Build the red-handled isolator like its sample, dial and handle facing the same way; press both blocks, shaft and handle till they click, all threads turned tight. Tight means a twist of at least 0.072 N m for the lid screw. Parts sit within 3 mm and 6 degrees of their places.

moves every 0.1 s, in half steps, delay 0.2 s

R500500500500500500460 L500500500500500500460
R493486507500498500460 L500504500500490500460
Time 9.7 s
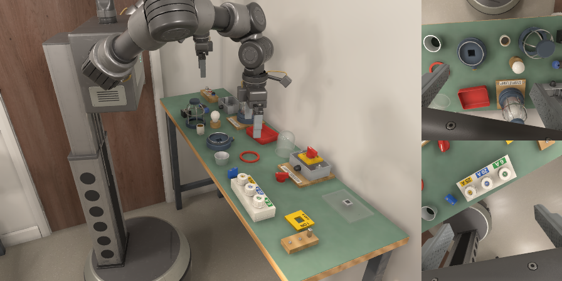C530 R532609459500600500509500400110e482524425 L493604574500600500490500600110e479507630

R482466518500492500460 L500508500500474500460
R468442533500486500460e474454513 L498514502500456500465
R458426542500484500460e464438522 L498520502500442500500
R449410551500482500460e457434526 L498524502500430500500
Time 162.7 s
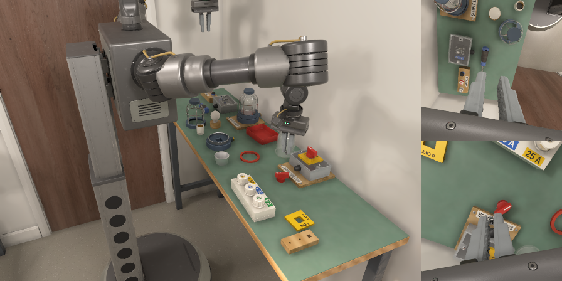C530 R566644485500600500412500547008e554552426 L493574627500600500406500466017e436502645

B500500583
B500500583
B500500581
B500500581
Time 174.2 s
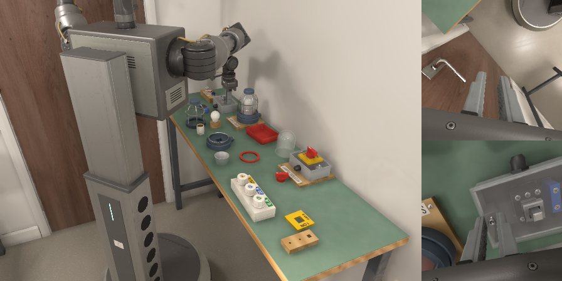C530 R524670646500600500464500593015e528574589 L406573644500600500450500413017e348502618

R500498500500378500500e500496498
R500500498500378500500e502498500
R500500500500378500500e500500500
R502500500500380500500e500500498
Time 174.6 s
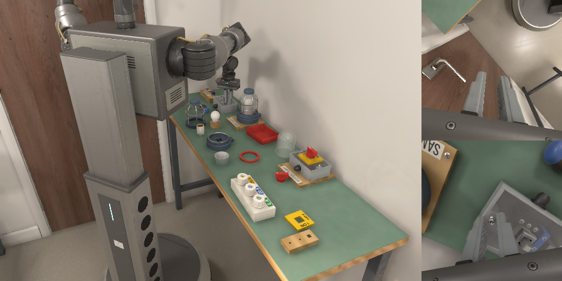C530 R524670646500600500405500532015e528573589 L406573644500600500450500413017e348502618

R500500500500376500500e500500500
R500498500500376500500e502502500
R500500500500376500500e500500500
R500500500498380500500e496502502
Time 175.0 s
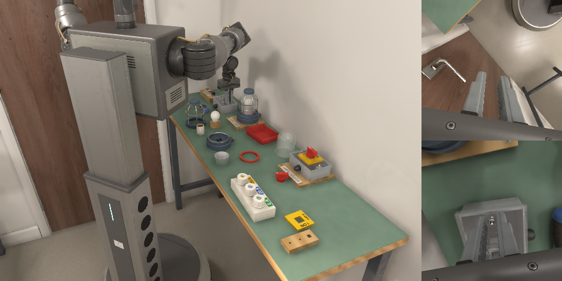C530 R524670646500600500414500448015e528573589 L406573644500600500450500413017e348502618

R500498500500378500500
R500500500500378500500
R502498498500386500500
R498500498498426500500
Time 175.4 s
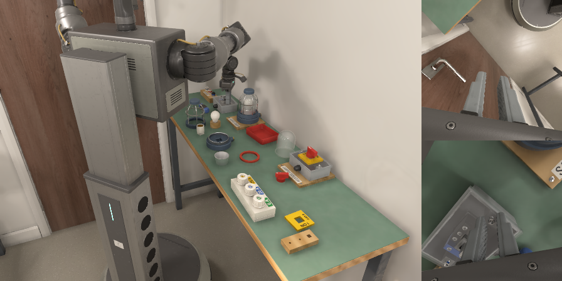C530 R524670646500600500484500401015e527573589 L406573644500600500450500413017e348503617

R500500500500470500500
R500500500500494500500
hold
hold
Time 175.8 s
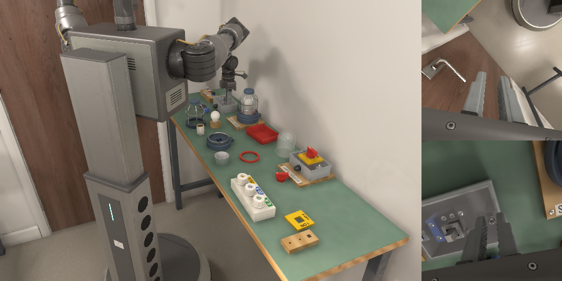C530 R524670646501600500527500404015e526569590 L406573644500600500450500413017e348503617

R498500500500502500485
hold
R500500500500500500500
hold
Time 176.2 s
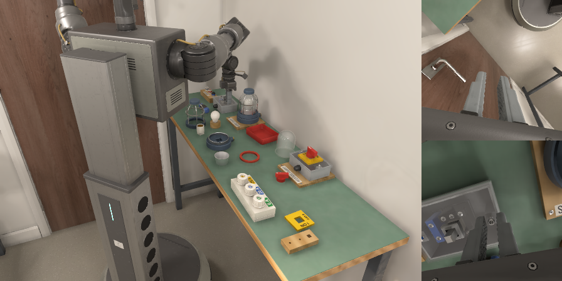C530 R524670646501600500527500404013e526569590 L406573643500600500450500413017e348503617

hold
hold
R500502500500508500500
R500502500500520500500
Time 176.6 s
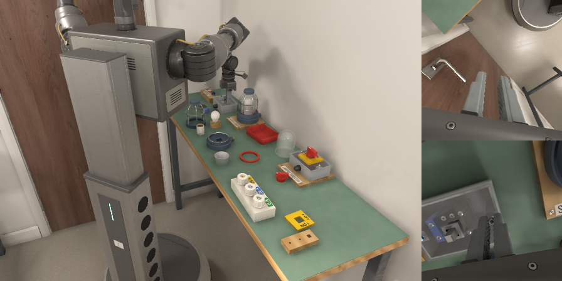C530 R524670646500600500527500404007e526569590 L406573643500600500450500413017e348503617

R500504500500548500500
R500504500500584500500e506530497
R500504500500610500500
R500504500500618500500
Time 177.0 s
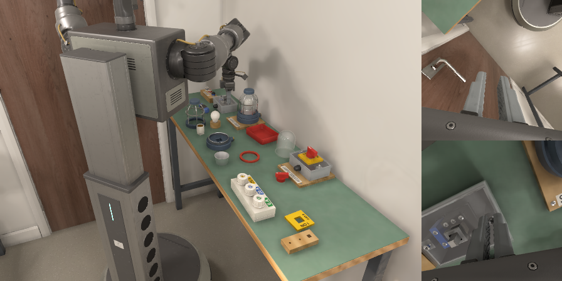C530 R524670646501600500504500400007e527570590 L406573643500600500450500413017e348503617

R500504500502622500500
R500504500502622500500
R500504500500622500500
R500504500500620500500
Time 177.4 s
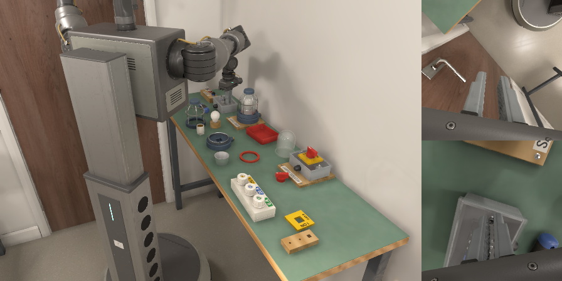C530 R524670646501600500429501430007e528576589 L406573643500600500450500413017e348503617

R500504500500620500500
R500504500502620500500e504510498
R500504500502622500500e504502500
R500504500500622500500e500498498
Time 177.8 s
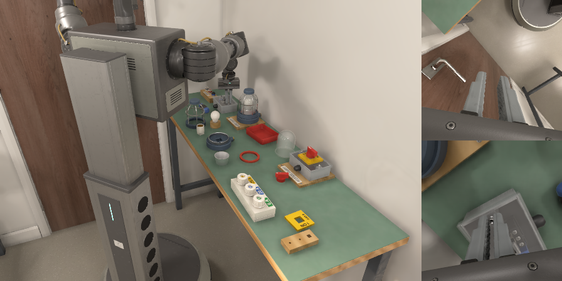C530 R524670646501600500400501507007e528581589 L406573643500600500450500413017e348503617

R500504500500622500500e498500498
R500504500500620500500
R500504500500620500500e498504498
R500504498500620500500e498500502
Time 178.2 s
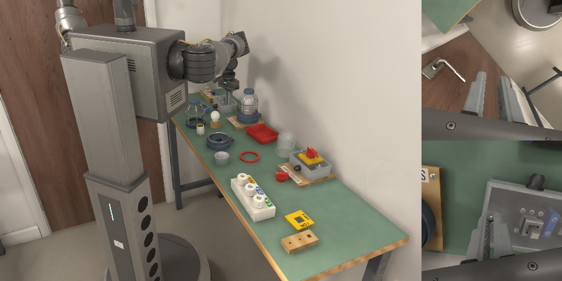C530 R524670646501600500440500580008e528581589 L406573643500600500450500413017e348503617

R500504500500620500500e498498498
R500504500500620500500e498500498
R500504500502620500500e504502500
R500504500502620500500e504500500
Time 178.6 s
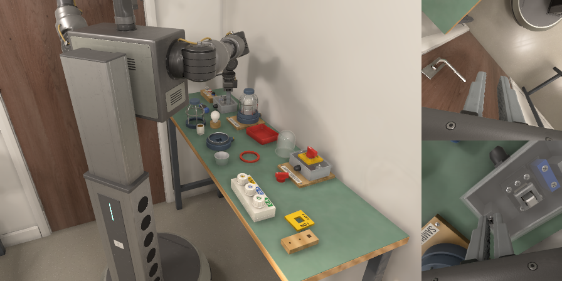C530 R524670646500600500520500598008e528581589 L406574643500600500450500413017e348503617

R500504500500618500500
R500504500500620500500e498504500
R500504500500620500500e500500498
R500502500502620500500e504498500
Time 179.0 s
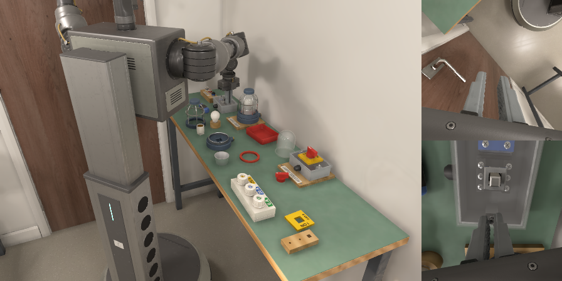C530 R524670646501600500587500549008e528581589 L406573643500600500450500414017e348502617

R500502500502620500500e504500500
R500500500500618500500
R500500500500594500500
R500500500500550500500
